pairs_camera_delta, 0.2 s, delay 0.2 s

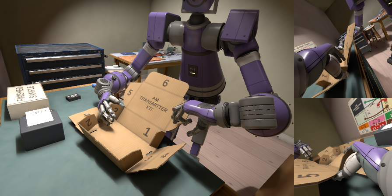R -108 64 705, 77 59 -25, -41 15 -90, 91, tips 24 0 125, 21 106 124, 4 106 125, -16 109 120. L 118 91 554, -36 68 64, 62 68 -38, 42, tips 15 -19 125, 24 -75 126, 6 -75 125, -10 -40 66. Base. Camera 419, 5 -91 -41

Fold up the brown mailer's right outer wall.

R: position x=+0 y=+0 z=+0 rotation rx=+0.2 ry=+0.1 rz=+0.0 grip=-9 thumb thumb_x=+2 thumb_y=+10 thumb_z=+0 index index_x=+0 index_y=+0 index_z=+0 middle middle_x=+0 middle_y=+0 middle_z=+0 ring ring_x=-1 ring_y=-1 ring_z=+1 | L: position x=-4 y=-1 z=-6 rotation rx=+0.1 ry=+0.1 rz=+0.0 grip=+1 thumb thumb_x=+0 thumb_y=+0 thumb_z=+0 ring ring_x=+0 ring_y=+0 ring_z=+0 | base forward=+0 left=+0 turn_left=+0.0
